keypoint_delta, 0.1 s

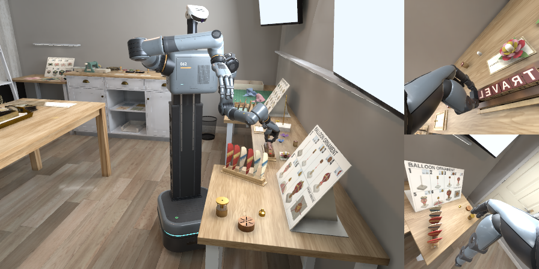R 107 247 1238, 0 100 0, 28 0 -96, 96, tips 17 -13 122, 29 106 123, 6 107 125, -18 107 121. L 409 574 1526, -9 95 31, -98 -2 -21, 6, tips 17 -31 123, 25 -60 125, 6 -45 64, -14 -43 56. Base. Camera 632, 1 34 94, 100 -2 0

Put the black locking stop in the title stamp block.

R500500500 L500500500506501502495501500t503487497i499512496m500500500r500500500 B500500500
